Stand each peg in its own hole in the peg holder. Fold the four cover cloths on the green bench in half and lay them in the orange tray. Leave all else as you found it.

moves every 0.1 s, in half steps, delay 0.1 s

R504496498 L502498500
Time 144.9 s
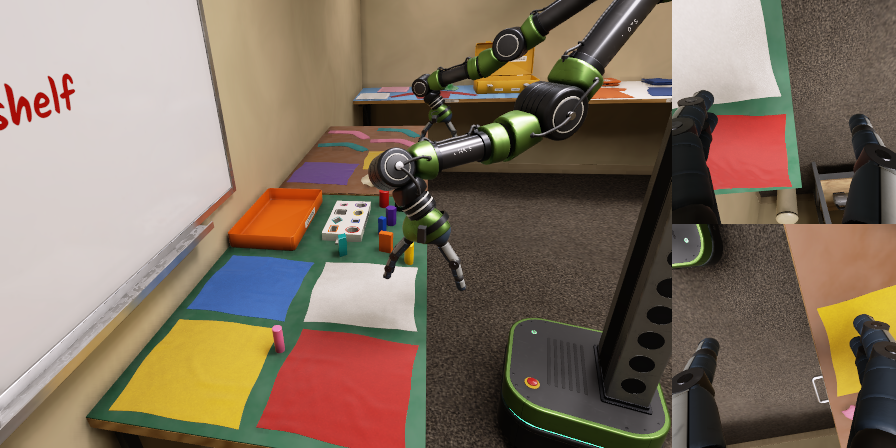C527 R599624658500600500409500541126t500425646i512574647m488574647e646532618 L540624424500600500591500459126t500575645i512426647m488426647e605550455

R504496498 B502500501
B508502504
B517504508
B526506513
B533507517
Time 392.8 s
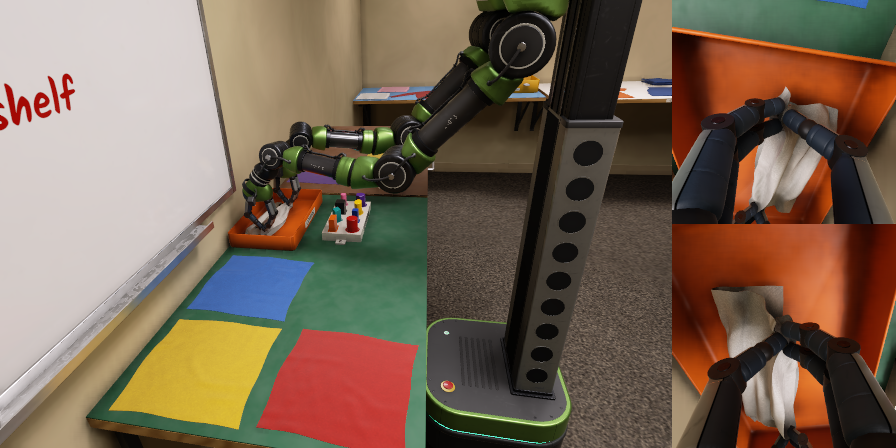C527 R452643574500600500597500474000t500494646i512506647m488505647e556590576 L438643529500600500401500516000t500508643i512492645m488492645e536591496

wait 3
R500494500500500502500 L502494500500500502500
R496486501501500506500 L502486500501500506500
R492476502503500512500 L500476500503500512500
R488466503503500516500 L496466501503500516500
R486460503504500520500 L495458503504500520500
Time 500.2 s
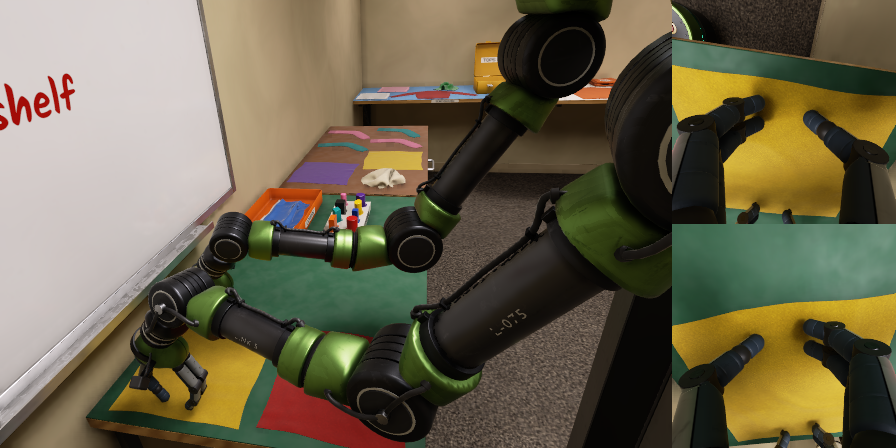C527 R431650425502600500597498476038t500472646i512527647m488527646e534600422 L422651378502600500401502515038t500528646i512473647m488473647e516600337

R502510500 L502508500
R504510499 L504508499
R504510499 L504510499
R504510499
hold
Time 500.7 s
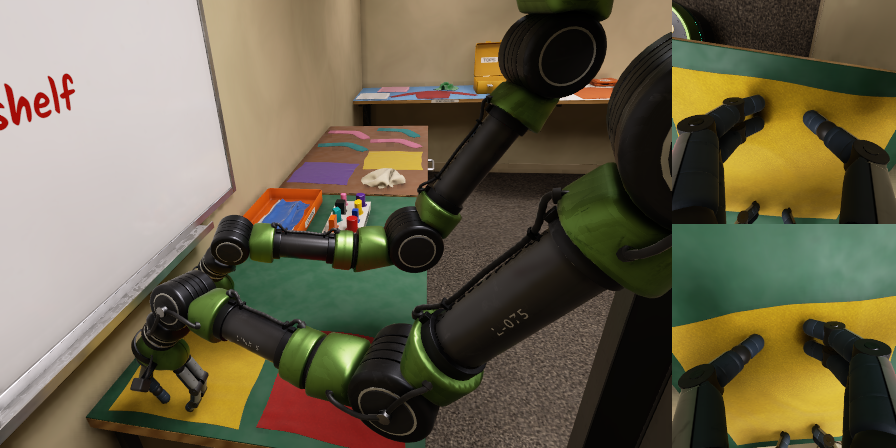C527 R431652425501600500597499476038t500472645i512527647m488527646e534600422 L422652378501600500401501515037t500528645i512473647m488473647e516600337

hold
Rt500504499i500497499m500497499 Lt500496499i500503499m500503499
Rt500509498i500493499m500494499 Lt500492498i500506498m500506498
Rt500513497i500490498m500491498 Lt500489497i500509498m500509498
Rt500514496i500490497m500491498 Lt500488497i500509498m500508498
Rt500512496i500488497m500492498 Lt500488496i500508498m500508498
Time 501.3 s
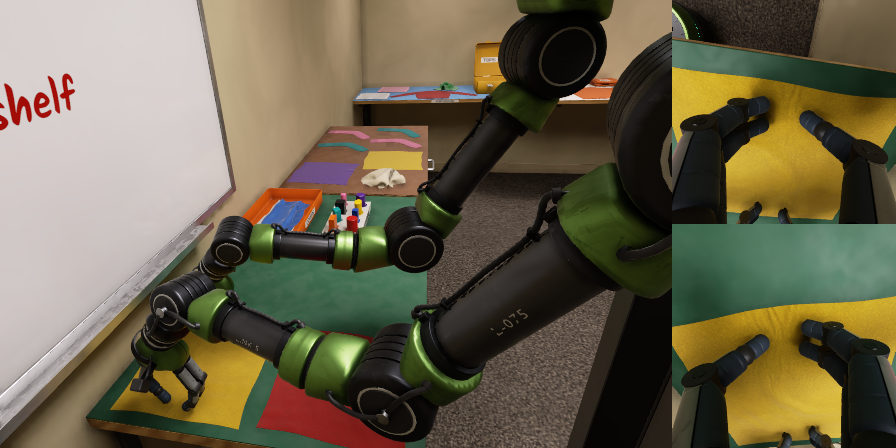C527 R431652425501600500597499476025t500480643i512524646m488520645e534600422 L422652379501600500401501515026t500522643i512480645m488480645e516600337

Rt500506498i500490498 L505506497t500491498i500506499m500506499
Rt500490504i500502502m500507502 L502506498t500497500i500503500m500503500
R500500500500500500500i500505503m500508503 L500500500t500502502i500501501m500500501
Ri500506504 Lt500502502i500502501m500500501
Rt500492503i500506503m500505502 Lm500501501
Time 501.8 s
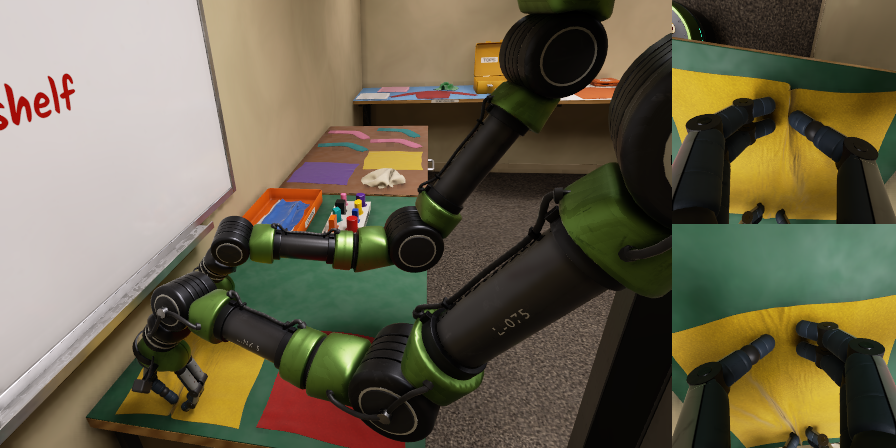C527 R431652425502600500597498476021t500482644i512520646m488520645e534600422 L423652378502600500401502515013t500514642i512483644m488485644e516600337

Rt500493502m500505501 Li500503500
Rt500493502i500506502m500504501 Lt500499500i500504500m500502500
Rt500494502m500502501
R502504500t500494502 L502500500i500502500
R502500500 L500496500t500503502i500500501m500498501
R502496500500500498500m500500501 L500492500t500506502i500497501m500495501
R502488500t500494502m500499500 L500486500t500506502m500495501
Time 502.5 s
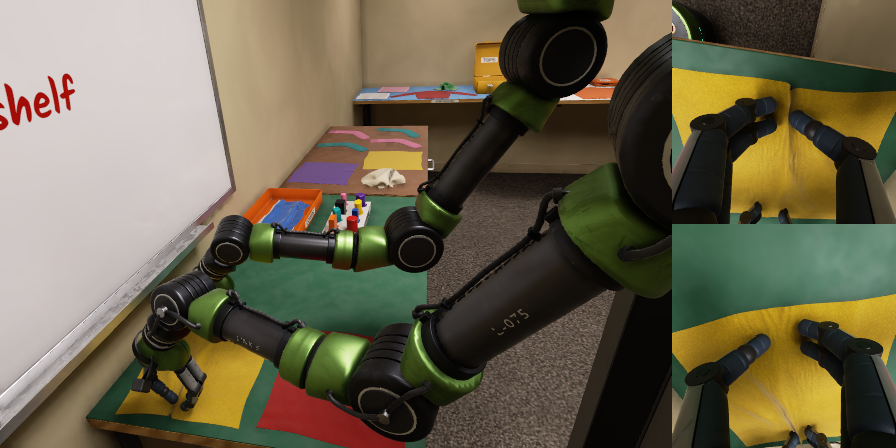C527 R431652425502600500597498476028t500478645i512522647m488524647e534600422 L423652378502600500401502515012t500514643i512485645m488486645e516600337

R502486500498500498500t500493501i500505500m500500499 L502484500t500506501i500495501m500495501
R502486500498500498500t500498500i500499499m500499499 L506484499t500503501i500497501m500498501
R502490500t500500499i500500498m500503499 Lt500504500i500495500m500496500
Rt500502499i500498499m500501500 L508494498t500501500i500499500m500499500
R502496500t500499499i500502499m500504500 L506498499500500498500t500505500i500495500m500495500
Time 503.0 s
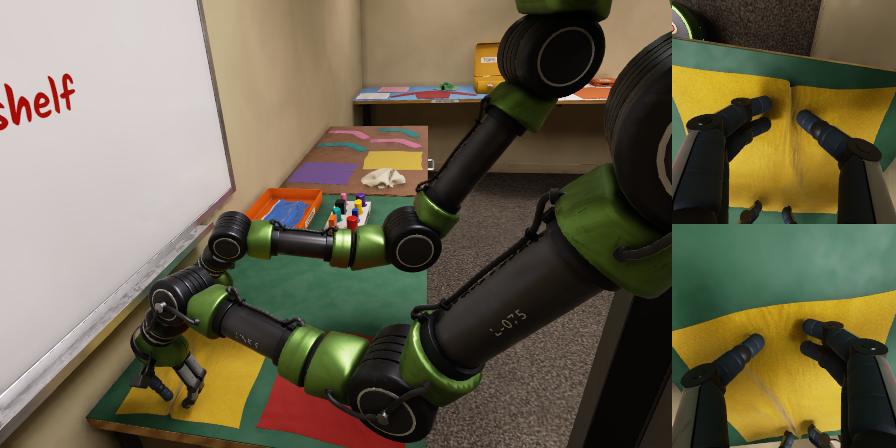C527 R431650425503600499597497476035t500472646i512525647m488523647e533600422 L423650378502600500401502516025t500522645i512480647m488480646e516600337

Rt500500499i500501500m500501500 L506498499t500501500i500499500m500498500
Rt500497500i500504500m500504500 Lt500504500i500496500m500495500
Ri500503500 L504498499m500497500
hold
hold
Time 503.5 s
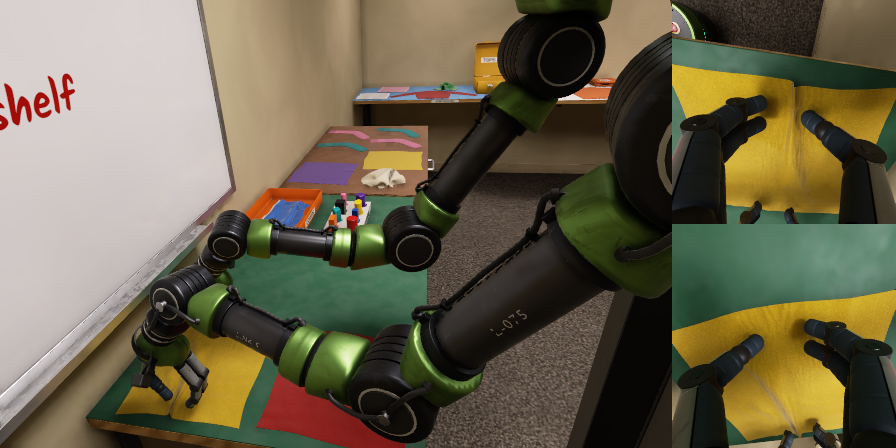C527 R431650425503600499597497476040t500471646i512528647m488528647e533600422 L423650378503600499401503516034t500526645i512475647m488475646e517600337

hold
L504500499t500499500i500501500
Rt500501500i500499500 Lt500496499i500504499m500503499
R500498500 L506500499500500502500t500497500i500503500m500503500
R498498500 L506500499t500497499i500503499
R498500500502500500500 L508500498t500499501i500501501
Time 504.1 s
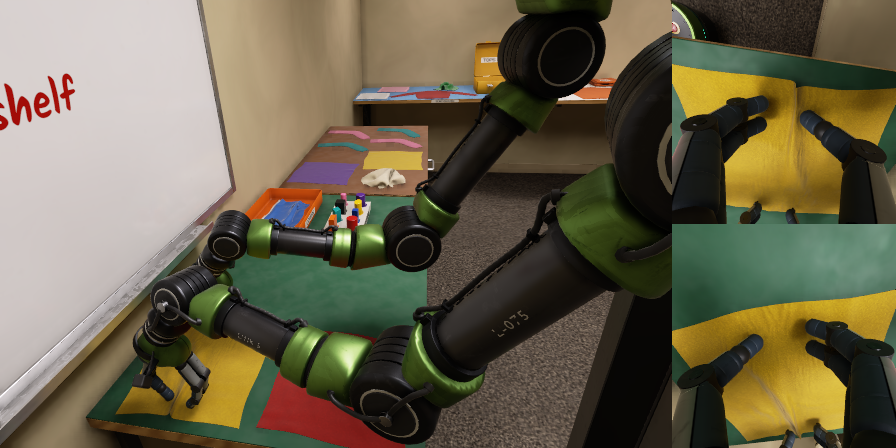C527 R431650425503600499597496476041t500471646i512528647m488529647e533600422 L424650378502600499401503515030t500524645i512477646m488476646e517600337

L505502497t500497500i500502500m500502500
R500502500 Lt500492498i500506499m500506499
R500502500 L504504499t500500501i500501500m500501500
Lt500502501i500499501
R502500500 Lt500504501i500497501
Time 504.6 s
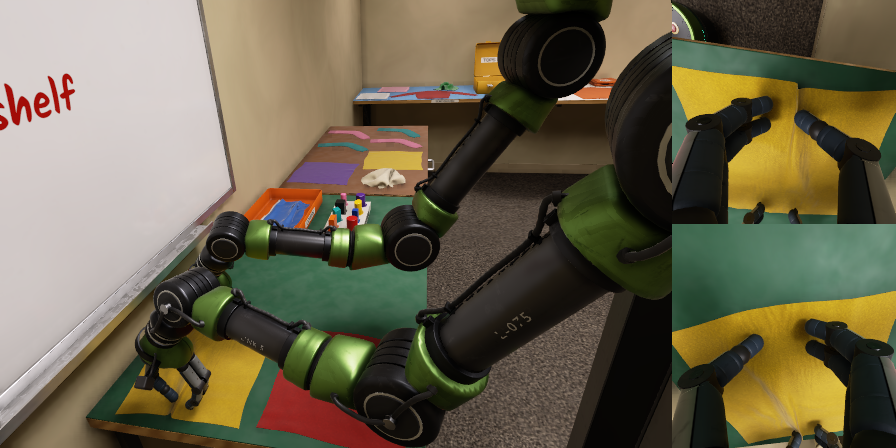C527 R430650425504600500597496476041t500471646i512528647m488529647e532599422 L425651378502600500401502515025t500521645i512480646m488479646e518601336

hold
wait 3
R502502500 L502502498
R502506500 L502504498
R502510500 L502508498
R502510500 L502508500
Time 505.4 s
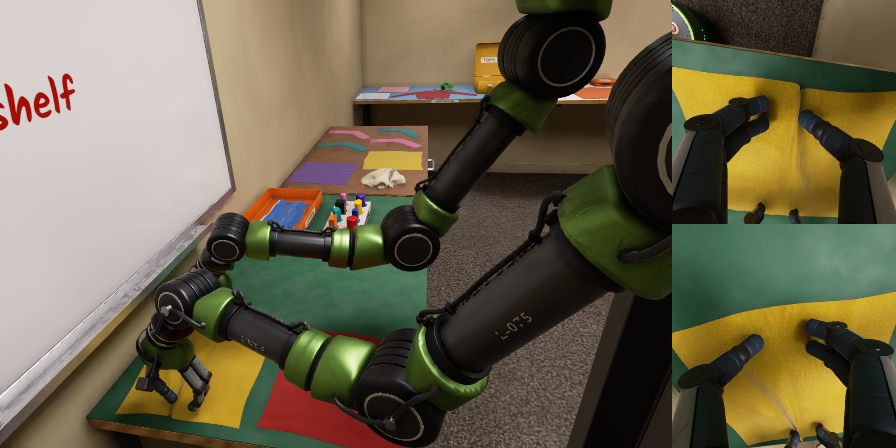C527 R431651425504600500597496476041t500471646i512528647m488529647e532599422 L425651378502600500401502516028t500523645i512478647m488479646e518601336

R502510500 L502508500
R504512499t500499500 L502510500
hold
R504510499 Lt500501501
hold
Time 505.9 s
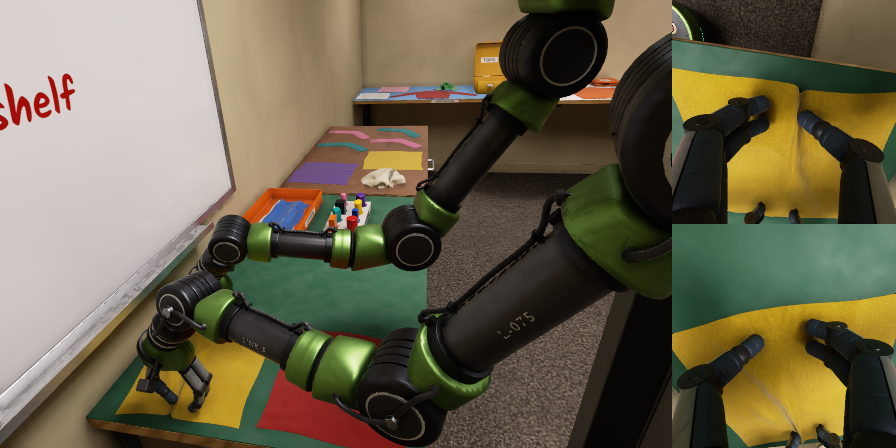C527 R430652425502600500597498476040t500471645i512528647m488529647e532599422 L425652378501600500401501515027t500522645i512478647m488479646e518601336

R504510499
R506510499t500503499i500497499m500497499 L506510499t500497499i500504499m500503499
R508510498t500502501i500497500m500497500 L508508498t500492497i500508497m500507498
R512510498t500503500i500498500 L510508498t500486495i500513496m500511497
R514510497t500508499i500495499m500495499 L512508498t500485495i500513496m500510497
R516510497t500499500i500499500m500499500 L514506497t500488496i500509498m500508498
R516510497t500505499i500497499m500497499 L512504498t500493498i500506499m500507499
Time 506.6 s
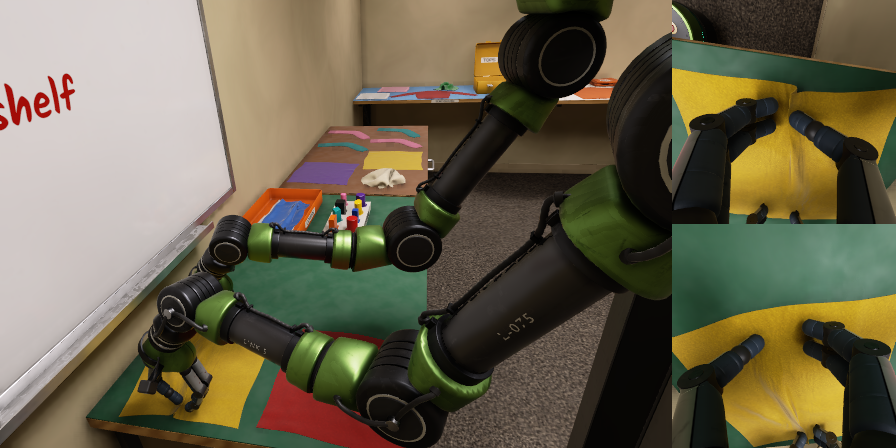C527 R430652425502600500597498476036t500472645i512525646m488525646e533600422 L425653378502600500401502515007t500511641i512488643m488487644e519601336

R516510497t500499501i500498501m500498501 L510504498t500495499i500505499m500507499
R516510497t500502500i500499500m500499500 L508506498i500504500
R516510497t500508498i500496499m500496499 L506506499t500499501i500502501
R516510497t500501500i500496500m500496500 Lt500502502i500499501m500501501
R516510497t500500501 Lt500503502i500497502m500498502
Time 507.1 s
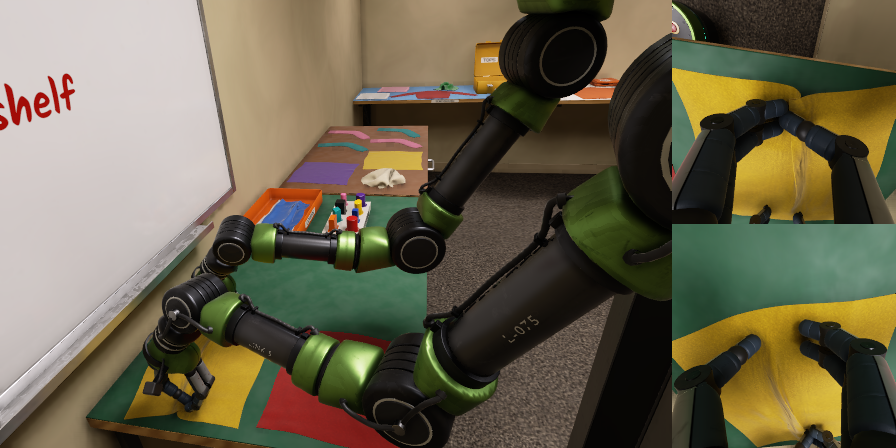C527 R432652425502600500597498476036t500469645i512522646m488522646e535601421 L427653378502600500401502516000t500504640i512495642m488493642e520602335

R516510497t500499501i500497501m500497501 L502508500t500505503i500496503m500497503
R514510497i500496500m500496500 Lt500506503i500495503m500496503
R514512497499500496500t500501500i500496500m500496500 Lt500506503
Rt500507499i500498499m500498499 Lt500506503i500494503m500496503
Rt500501499i500498500m500498500 Lm500495503
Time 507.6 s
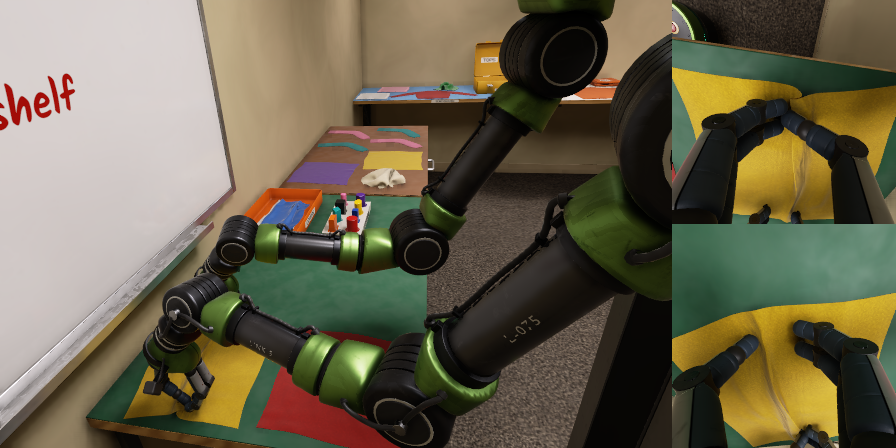C527 R434652424501600500597499476034t500465646i512516646m488517646e536602421 L427653378502600500401502516000t500506641i512495643m488493643e520602335

Rt500507499i500497499m500497499 Lt500507503
Rt500514497i500493498m500492498
Rt500520496i500489496m500489496 Li500494503
Rt500519495
Rt500500501i500502502m500501502 Lt500507503
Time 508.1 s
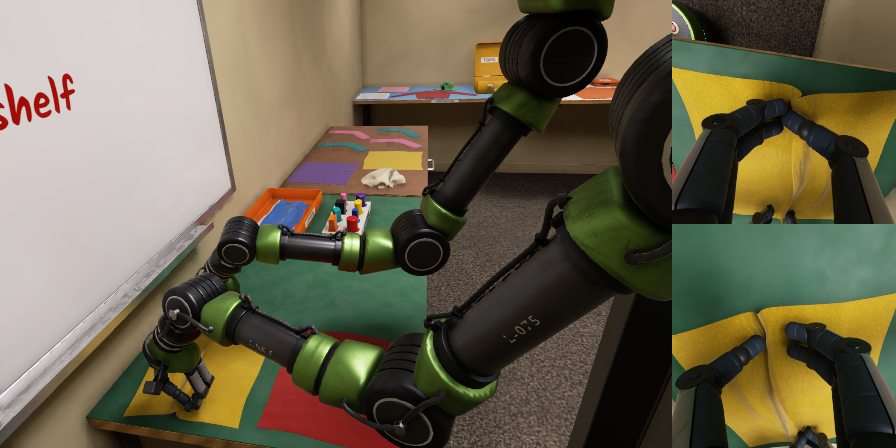C527 R434652424502600500597498476014t500476643i512507643m488507643e536602421 L427653378502600500401502516000t500507642i512494644m488493644e520602335

Rt500502501i500498501m500498501
Rt500495503i500506503m500505503 Lm500495503
Rt500503501i500498500m500499500
Rt500510498i500493498m500494498
Rt500508498i500493498m500494498
